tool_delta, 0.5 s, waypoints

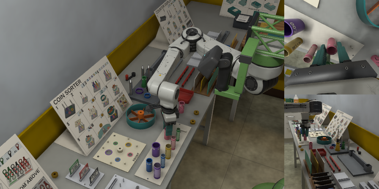R 108 1037 1046, 0 100 0, -17 0 98, 34. Base. Camera 1098, -1 62 78, 100 1 0

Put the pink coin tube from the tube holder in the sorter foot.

R500501487500500500484 B500500500
